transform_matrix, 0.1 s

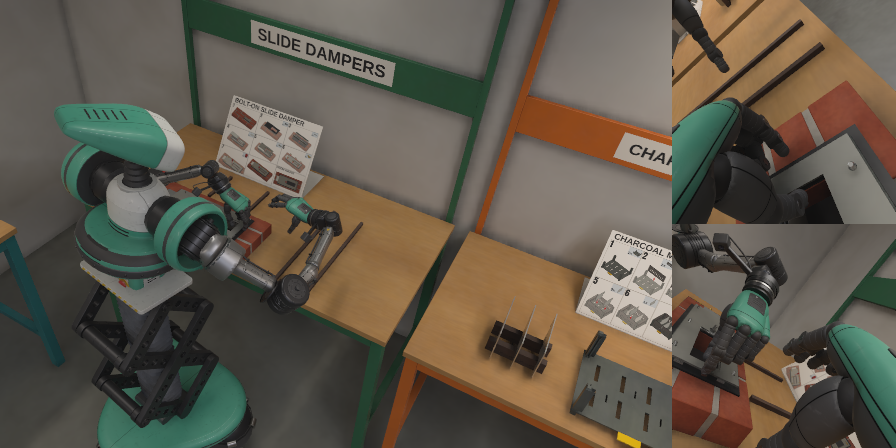R 461 -141 146, -1 65 -76, 0 76 65, 96, tips 15 -8 124, 21 102 125, 4 103 125, -13 103 121, -27 98 105. L 393 0 70, 0 -9 -100, -17 98 -9, 21, tips 15 -21 124, 15 -72 125, 6 -43 74, -10 -40 66, -21 -39 59. Base. Camera -637 -1096 1397, 63 42 -66, 61 -79 8
right matrix: -1.000 -0.001 -0.011 0.461 -0.007 0.761 0.648 -0.141 0.008 0.648 -0.761 0.146; gripper: 0.096; thumb: 0.015 -0.008 0.124; index: 0.021 0.102 0.125; middle: 0.004 0.103 0.125; ring: -0.013 0.103 0.121; little: -0.027 0.098 0.105
left matrix: -0.986 -0.167 0.003 0.393 -0.167 0.982 -0.087 0.000 0.011 -0.086 -0.996 0.070; gripper: 0.021; thumb: 0.015 -0.021 0.124; index: 0.015 -0.072 0.125; middle: 0.006 -0.043 0.074; ring: -0.010 -0.040 0.066; little: -0.021 -0.039 0.059
base: 0.000 0.000 0.000

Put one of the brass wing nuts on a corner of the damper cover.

right middle: 0.004 0.104 0.125; ring: -0.012 0.104 0.122; little: -0.028 0.102 0.103
left matrix: -0.986 -0.166 0.004 0.393 -0.166 0.982 -0.087 0.000 0.011 -0.086 -0.996 0.100; gripper: 0.022; index: 0.015 -0.073 0.125; middle: 0.006 -0.044 0.074
